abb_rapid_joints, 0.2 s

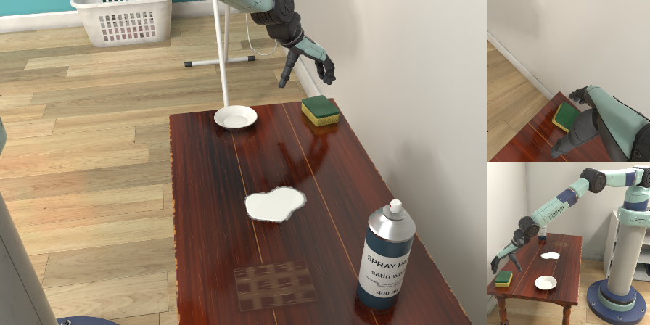R joints -39 94 -9 29 -8 25 37, 673 475 542, -7 7 -100, 97 24 -5, 96, tips 15 -12 123, 21 106 124, 4 106 125, -13 107 122, -28 104 102. Camera 382 -581 1095, 10 80 -60, 99 -15 -3
MoveAbsJ [-39.0,93.9,-8.5,28.6,-8.4,25.3,36.6], vmax, fine, tool0;
g_MoveTo 96.0;
Set_thumb [15.0,-12.0,123.1];
Set_index [21.1,105.6,124.2];
Set_middle [4.0,106.3,125.3];
Set_ring [-12.5,106.7,121.6];
Set_little [-28.2,104.4,102.2];

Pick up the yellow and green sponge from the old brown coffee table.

MoveAbsJ [-37.4,97.8,-9.7,21.0,-13.0,29.3,39.9], vmax, fine, tool0;
